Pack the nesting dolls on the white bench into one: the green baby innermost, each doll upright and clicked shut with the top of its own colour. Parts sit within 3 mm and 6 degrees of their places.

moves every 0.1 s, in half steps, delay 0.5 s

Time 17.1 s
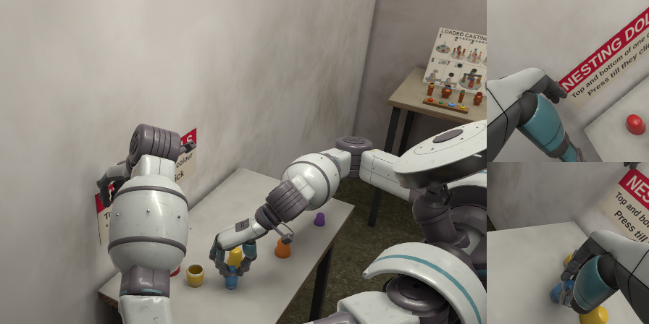C531 R503740512494600503400494499017t522537653i530572654m505575654e594704607 L441684498500600500577500437119t522514652i530370654m506370654e474687382

R499488503t501511498i500492498
R496466502t501510498i500493498
R494440501
R479426502t501507498i499496499m500497499
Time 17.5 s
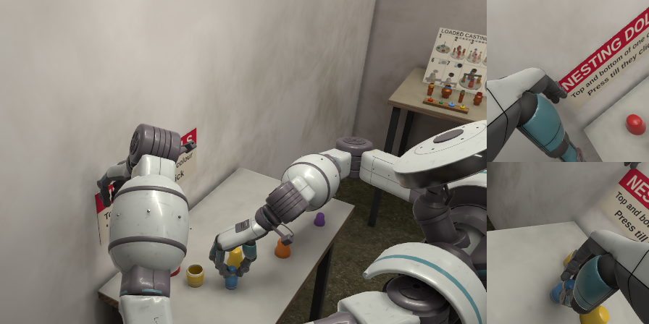C531 R502740512494600503400494500016t521537653i530572654m505576654e594705607 L441684498500600500577500437119t522514652i530370654m506370654e474687382

R457426503
R436442506
R424462508
R422482509
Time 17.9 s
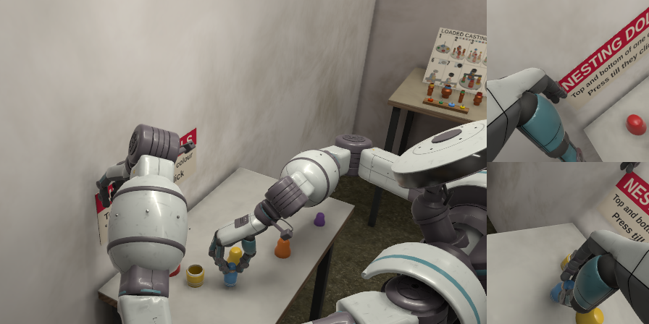C531 R502735513495600503400495500017t521537653i531572655m506576655e594702607 L441685498500600500577500437119t522514652i530370654m506370654e474687383

R432498506498500501500
R452510506t501508498i500494498
R470518503t501509498i500493498m500496499
R487514502
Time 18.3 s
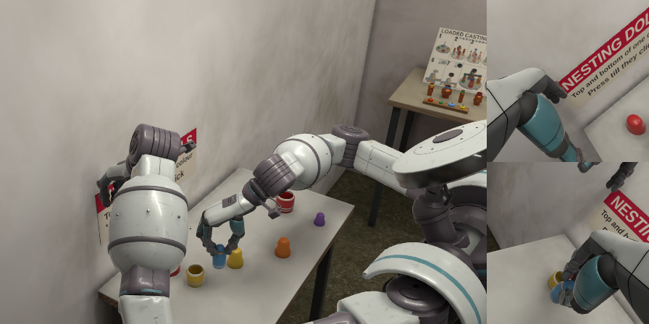C531 R492721513495600503400495499018t521536653i530573655m506576655e588693605 L441684498500600500577500437119t522514652i530370654m506370654e474687383

hold
Rt501508498i499495498
Rt501506499m500497499
hold
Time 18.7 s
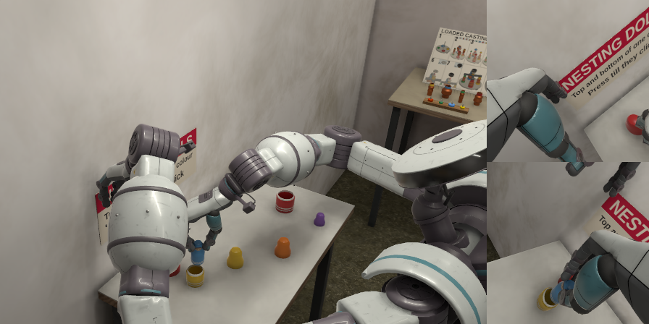C531 R479721515496600502400496499018t522537653i530573655m506576655e581692600 L441684498500600500577500437119t522514652i530370654m506370654e474687383

R500502500m500498499
R500508500499500498500i500496499
R498514501
R498518501499500498500
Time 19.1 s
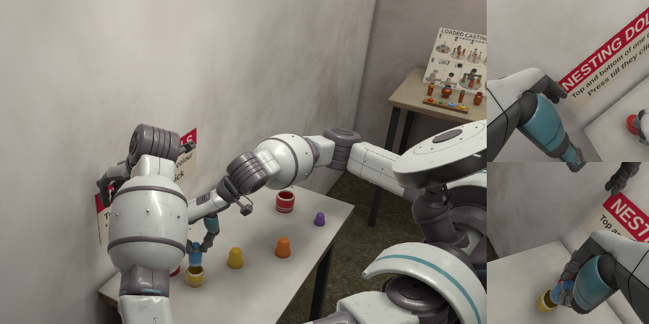C531 R478722515495600502400495499018t522536653i530573655m506576655e581693600 L441684498500600500577500437119t522514652i530370654m506370654e474687383

R500518500
R500520500
R500522500
R502526499
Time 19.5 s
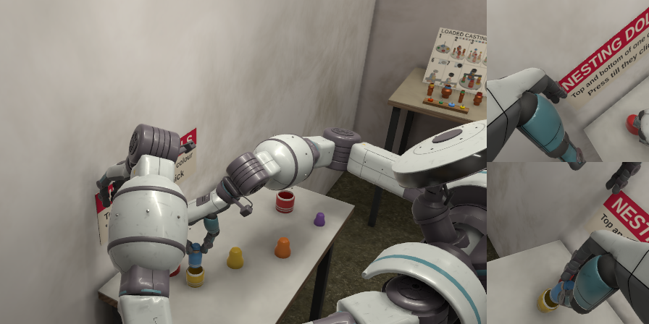C531 R478723515496600502400496500018t522536653i530573655m505576655e581693600 L441684498500600500577500437119t522514652i530370654m506370654e474687382

R501528497
R500528500
R500526500
R500528500
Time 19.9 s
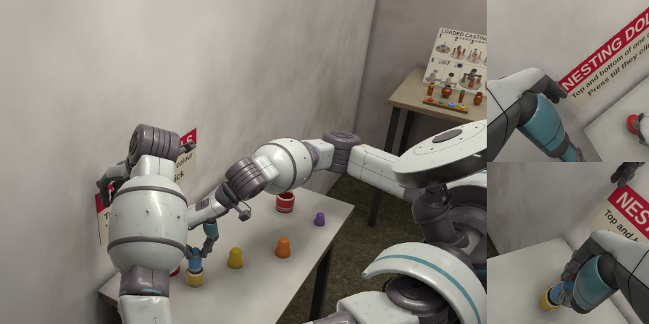C531 R478728515496600502400496500018t522536653i530573655m505576655e581696600 L441684498500600500577500437119t522514652i530370654m506370654e474687382

R500524500
R500514500
hold
hold
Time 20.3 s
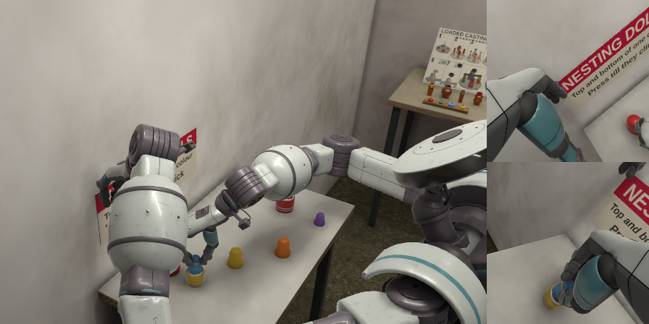C531 R478734515496600502400496500018t522536653i530573655m505576655e582699600 L441684498500600500577500437119t522514652i530370654m506370654e474687382

R500500500t500506499
R500502500t500502500i500498500m500499500
Rt500499500i500501500m500501500
hold
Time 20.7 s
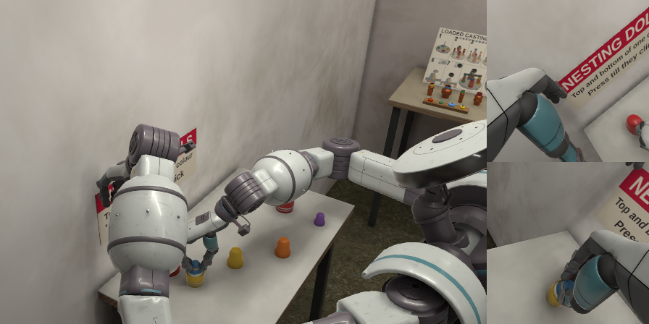C531 R478738515496600502400496500018t522536653i530573655m505576655e582702600 L441684498500600500577500437119t522514652i530370654m506370654e474687382

Rt500499500i500501500m500501500
Ri500501500m500501500
R500496500t500498500i500503500m500503500
R500488500t500495500i500508500m500507500
R500476500t500492500i500512500m500509500
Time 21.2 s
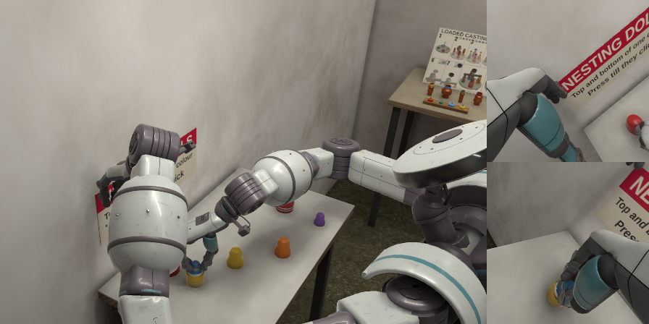C531 R478738515496600502400496500020t522535654i530574655m505576655e582702600 L441684498500600500577500437119t522514652i530370654m506370654e474687382

R502468504t500490500i500513500m500510500
R518466514499500498500t500491500i500511500m500509500
R535470527t500495500
R552480544499500498500t500499500
R567490552498500496500
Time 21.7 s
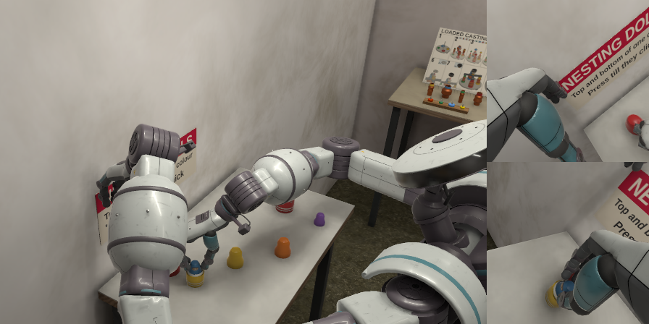C531 R478736515496600501400496500029t521531654i530580655m505582655e582701600 L441684498500600500577500437119t522514652i530370654m506370654e474687382

R571500554
R570506553498500496500
R563512547
R553516541
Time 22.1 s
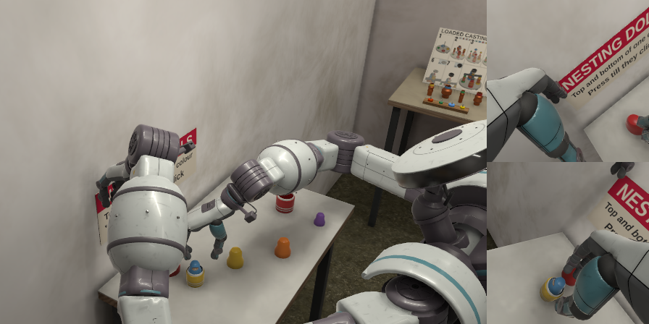C531 R483729519497600501400497500050t521522654i530593655m505592655e585697603 L441685498500600500577500437119t522514652i530370654m506370654e474687382

R536520529500500496500
R522520518
R510514506
hold
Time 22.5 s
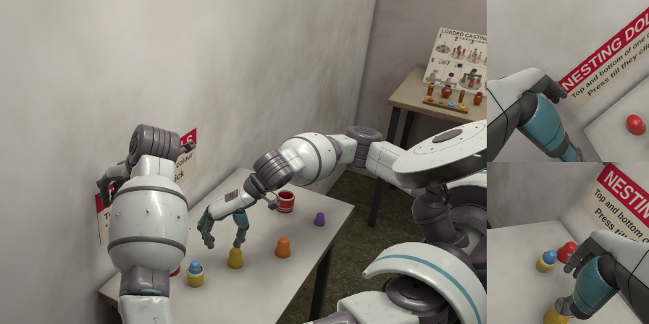C531 R498730530498600500400498500050t521523654i530593655m505592655e601698612 L441684498500600500577500437119t522514652i530370654m506370654e474687382

hold
hold
R498518501t500506500i500495500m501496500
R498538501t500507500i500493500m501494500
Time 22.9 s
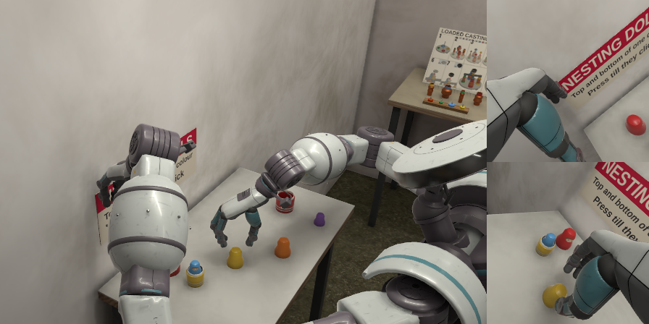C531 R505734536500600500400500500050t521523654i530593655m505592655e611700616 L441684498500600500577500437119t522514652i530370654m506370654e474687382

R500544500t500507500i500493500m500494500
R500536500t500506499i500493499m500494499
R502526499t500505500i500493500m500494500
R500518500t500504500i500494500m500494500
R500508500t500499500i500500499m500495500
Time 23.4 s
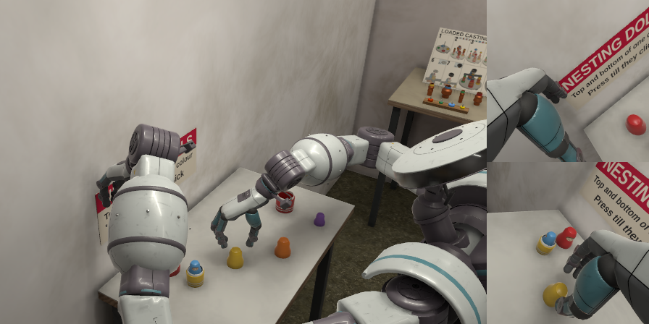C531 R505735536500600500400500500048t521524654i530592655m506592655e612701616 L441684498500600500577500437119t522514652i530370654m506370654e474687383

Rt500503499i500497499m500500499
Rt501509498i500494498m500499499
Rt501515497i500491498m500498499
Rt501515497m500497499
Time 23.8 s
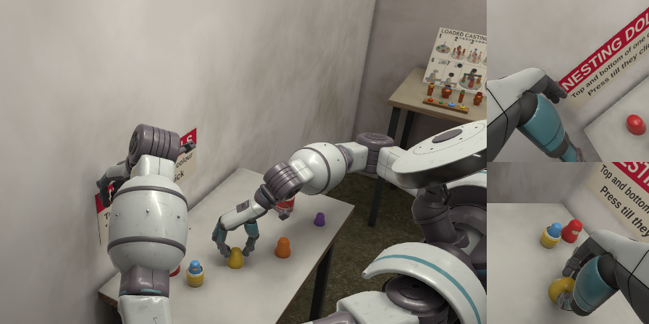C531 R505743536500600500400500500031t521532653i530583655m506583654e613705616 L441684498500600500577500437119t522514652i530370654m506370654e474687383

Ri499491498m500496499
Ri499490498
hold
R500500500
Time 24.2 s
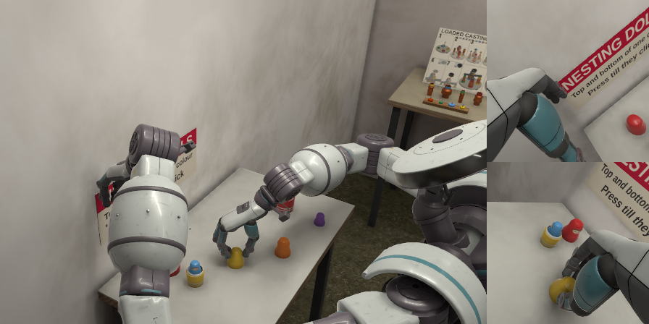C531 R505744536500600500400500500029t521532653i530581654m506581654e613706616 L441684498500600500577500437119t522514652i530370654m506370654e474687382

R500488500
R497470499
R493444495
R485428487
R465422473
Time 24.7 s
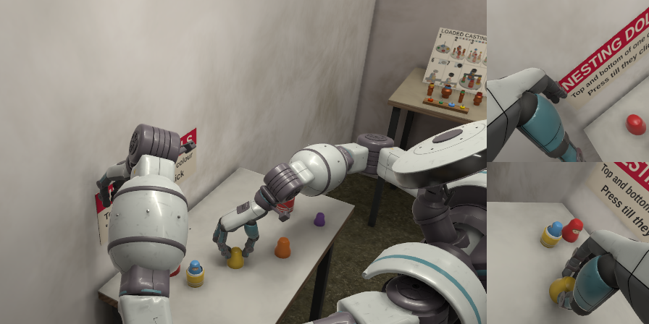C531 R505743536500600500400500500028t521533653i530581655m506581654e613706616 L441684498500600500577500437119t522514652i530370654m506370654e474687382

R444428458
R427444446
R420464441
R424486444
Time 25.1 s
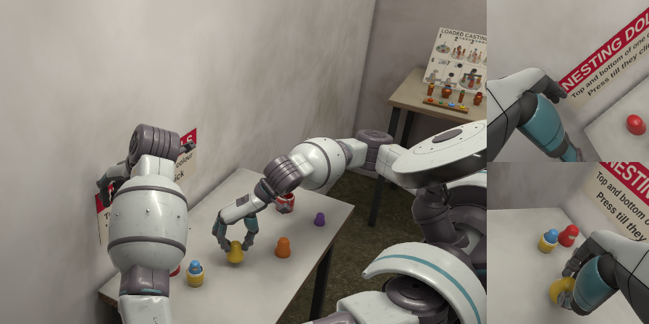C531 R504735535500600500400500500028t521533653i530581655m506581654e612702616 L441684498500600500577500437119t522514652i530370654m506370654e474687383

R434498452
R454512465501500502500
R472518478
R487514491
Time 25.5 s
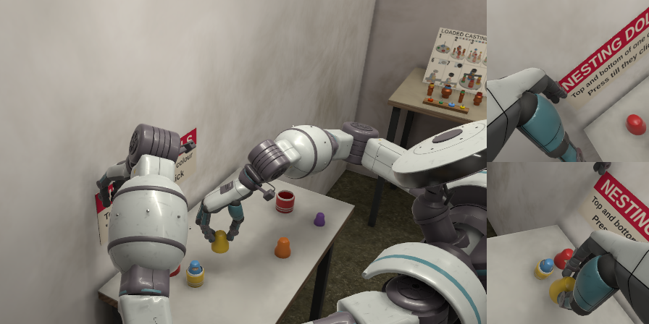C531 R492721525501600500400501500028t521533653i530581655m506581654e596693610 L441684498500600500577500437119t522514652i530370654m506370654e474687383

hold
hold
hold
R500516500499500503500
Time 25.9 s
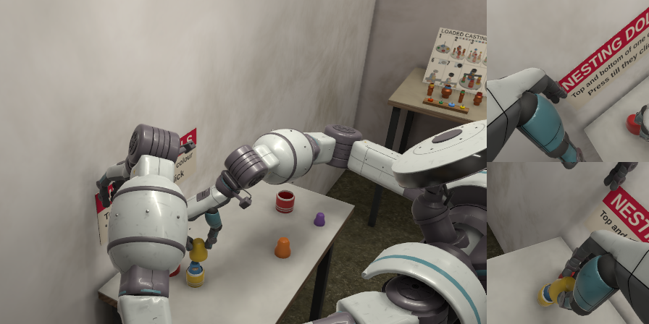C531 R479722516501600501400501500028t521533653i530581655m506581654e581691600 L441684498500600500577500437119t522514652i530370654m506370654e474687383

R498532501
R501538502498500501500
R500534500
R500526500498500501500
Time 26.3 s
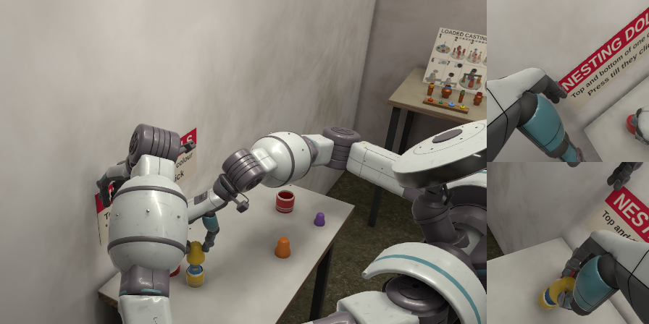C531 R478723515500600500400500500028t521533653i530581655m506581654e580692599 L441684498500600500577500437119t522514652i530370654m506370654e474687383

R500518500
R501512502
R500512500
R500510500
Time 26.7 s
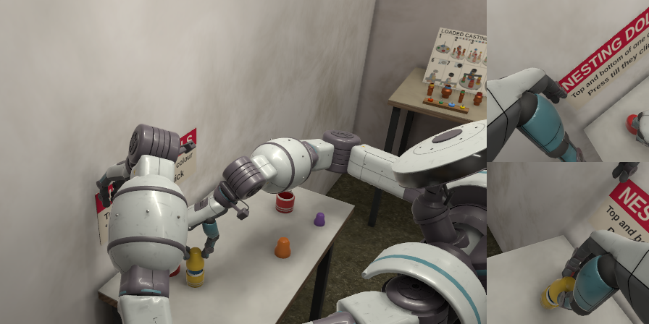C531 R478729516499600500400499500028t521533653i530581655m506581654e581696600 L441685498500600500577500437119t522514652i530370654m506370654e474687382

R500510500
R500514500
R498518501
R498522501
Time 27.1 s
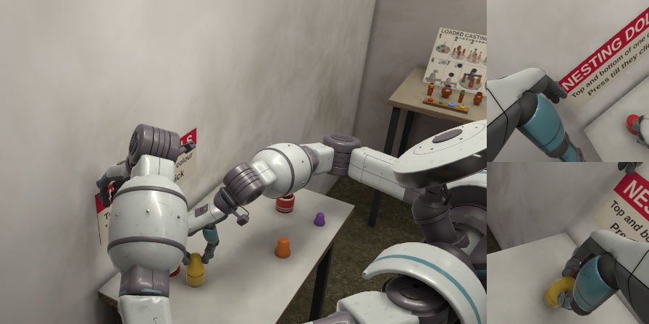C531 R478733515499600499400499500028t521533653i530581655m506581654e582699600 L441684498500600500577500437119t522514652i530370654m506370654e474687382

R500522500
R500522500
hold
hold
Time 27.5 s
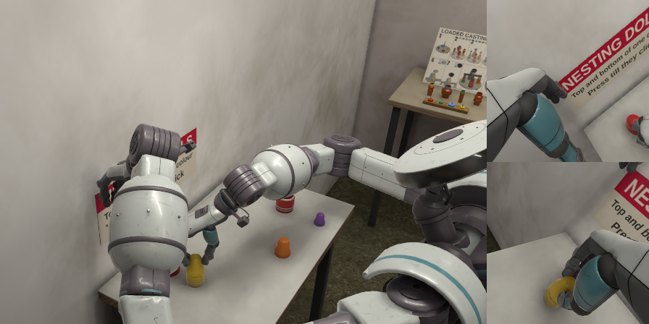C531 R478734515498600499400498500028t521533653i530581655m506581654e582699600 L441684498500600500577500437119t522514652i530370654m506370654e474687382

R499506503t501512497i500492497
R499488503i500492498
R503462505499502498500t501511497i500493498m500497499
R511434514500504500500t501510498
R528424535500506500500
